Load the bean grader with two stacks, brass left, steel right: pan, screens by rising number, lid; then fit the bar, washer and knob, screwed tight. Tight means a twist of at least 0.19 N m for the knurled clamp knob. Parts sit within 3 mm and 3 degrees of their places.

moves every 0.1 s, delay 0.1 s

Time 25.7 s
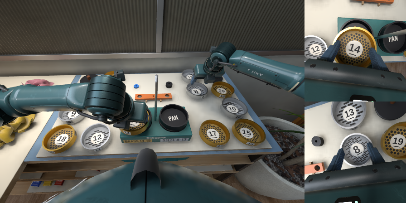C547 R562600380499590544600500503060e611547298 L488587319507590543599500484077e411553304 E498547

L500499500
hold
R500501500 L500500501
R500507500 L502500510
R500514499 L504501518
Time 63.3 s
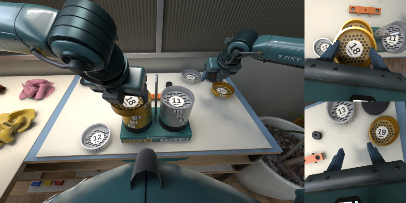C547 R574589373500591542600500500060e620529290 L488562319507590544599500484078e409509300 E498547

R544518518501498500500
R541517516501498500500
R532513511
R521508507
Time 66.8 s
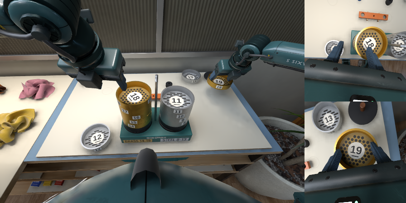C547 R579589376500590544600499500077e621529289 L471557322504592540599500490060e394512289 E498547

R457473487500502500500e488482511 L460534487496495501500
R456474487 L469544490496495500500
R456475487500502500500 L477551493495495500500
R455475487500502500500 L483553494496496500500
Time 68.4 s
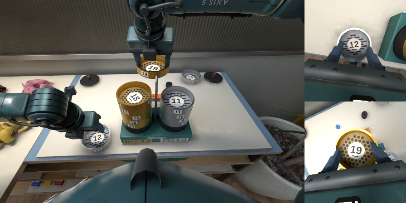C547 R500555347506590544599499488077e571503311 L450600315499596530600501503060e380534277 E498547

R465497463500501500500
R472500458500502500500
R484505455
R495507456500501500500
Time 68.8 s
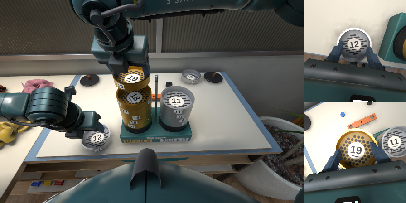C547 R488555329507590544599499486077e559500310 L450600315499596530600500503060e380534277 E498547

R503507466
R505506478500501500500
R504503489
hold
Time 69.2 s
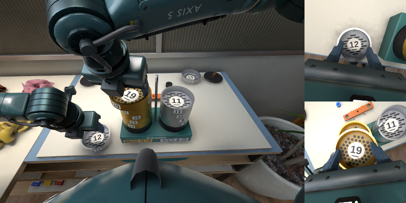C547 R489557318508589544599499484077e558499309 L450600315499596530600500503060e380534277 E498547

hold
hold
R501500511 L500507500
R502501521 L500515500499500499500
R503503522 L501519501
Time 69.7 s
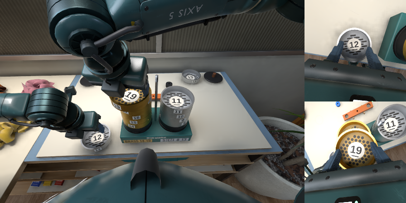C547 R490557321508590544599499484077e559500310 L450602315499596529600500503060e380535277 E498547

R502505518 L501519500
R501507510 L500516500
R500508503 L500512500500500500521
R500506500 L500507499
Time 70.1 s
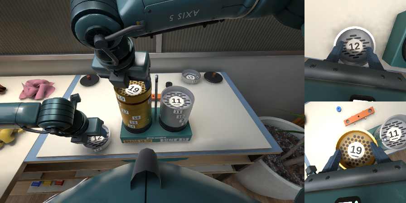C547 R490560328508590544599499484077e561502311 L450609315499596529600500503060e381539278 E498547

R500503500 L500503500
hold
hold
R500501500500500500490
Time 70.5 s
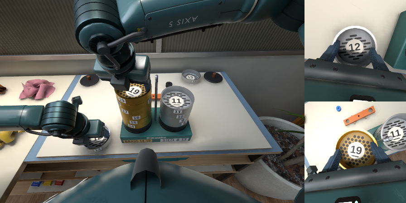C547 R490561328508590544599499484077e560503311 L450611315499596529600500503078e381539278 E498547

R500501500500500500490
R500500500500500500490
R500500500500500500493
hold
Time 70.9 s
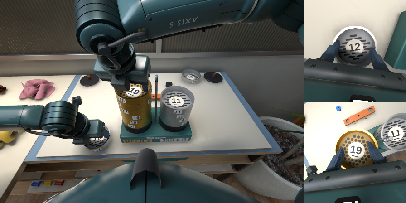C547 R490561328507590544599500484060e561503311 L450611315499596529600500503078e381539278 E498547

hold
R500491500 L500492500
R500483501 L501481499500499500500
R503481505e501495497 L506467496501497500500e501484502
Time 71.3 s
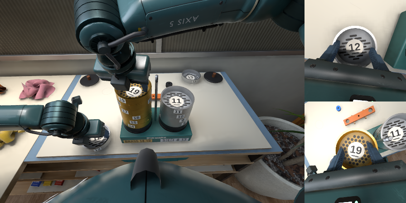C547 R490559328507590544599500484060e561501310 L450608315499596528600500503078e381537278 E498547

R507483512500499500500e509493496 L511459492501496500500e505480508
R515488525 L519456487500495500500e511478516
R522494537501498500500 L525456483499494500500e519476524
R526502543 L530460481500494500500e528475530
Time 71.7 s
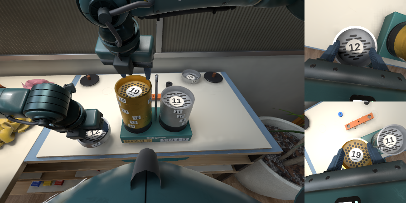C547 R495553336507590544599499486060e568501310 L457591310498596529599499510078e386528284 E498547

R528505544501498500500 L533464479500494500500e535472532
R529509542501497500500 L536467478500494500500
R531512541 L539470477500494500500
R532516539501498500500 L543474480499494500500
